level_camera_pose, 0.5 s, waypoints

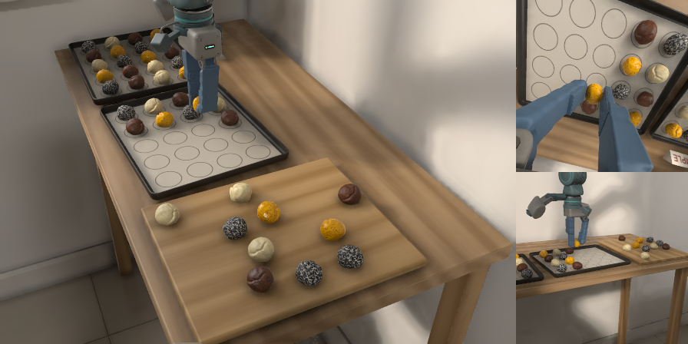R -107 493 891, 0 100 -1, -48 1 87, 26. Camera 555, 0 59 80, 100 0 0
R473623473500600499452501587026

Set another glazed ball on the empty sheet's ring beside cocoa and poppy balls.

R473625473499600499452500587023
